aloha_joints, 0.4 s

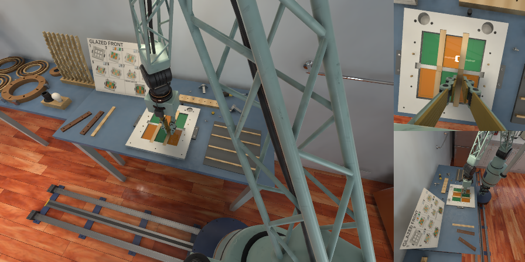R joints -47 40 119 1 20 46, 482 479 896, 0 0 -100, 0 -100 0, 17. Torso joints 164. Base. Camera 49 227 1582, 55 14 -82, 24 -97 0
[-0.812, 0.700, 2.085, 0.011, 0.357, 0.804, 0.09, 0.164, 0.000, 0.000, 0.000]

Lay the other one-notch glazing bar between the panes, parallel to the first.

[-0.812, 0.701, 2.087, 0.016, 0.353, 0.798, 0.18, 0.163, 0.000, 0.000, 0.000]
